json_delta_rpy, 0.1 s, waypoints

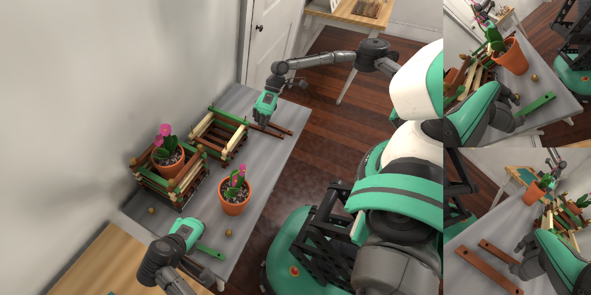R 487 -102 843, 0 0 -100, -17 98 0, 12, tips 15 28 124, 15 66 126, 6 44 74, -10 40 66, -21 39 60. L 410 414 840, -1 0 -100, -25 97 1, 11, tips 15 -29 124, 15 -65 125, 6 -43 74, -10 -40 66, -21 -39 60. Base. Camera 242 513 1514, 37 -49 -79, -80 -60 0

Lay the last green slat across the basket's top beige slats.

{"right": {"position": {"x": -0.2, "y": 0.3, "z": 1.0}, "grip": 0.12, "thumb": {"thumb_x": 0.1, "thumb_y": 0.1, "thumb_z": 0.0}, "index": {"index_x": -0.1, "index_y": -0.2, "index_z": -0.1}, "middle": {"middle_x": -0.2, "middle_y": -0.8, "middle_z": -0.7}, "ring": {"ring_x": 0.0, "ring_y": 0.0, "ring_z": 0.1}, "little": {"little_x": 0.3, "little_y": -0.8, "little_z": -0.5}}, "left": {"position": {"x": 0.2, "y": 0.1, "z": -14.4}, "rotation": {"roll": 0.0, "pitch": 0.0, "yaw": 0.5}, "thumb": {"thumb_x": 0.0, "thumb_y": 0.1, "thumb_z": 0.0}, "index": {"index_x": -0.3, "index_y": -0.5, "index_z": 0.1}, "middle": {"middle_x": -0.1, "middle_y": 0.2, "middle_z": -0.9}, "ring": {"ring_x": 0.0, "ring_y": -0.1, "ring_z": -0.4}, "little": {"little_x": -0.2, "little_y": 0.0, "little_z": -0.5}}, "base": {"forward": 0.2, "left": 0.2, "turn_left": 0.0}}
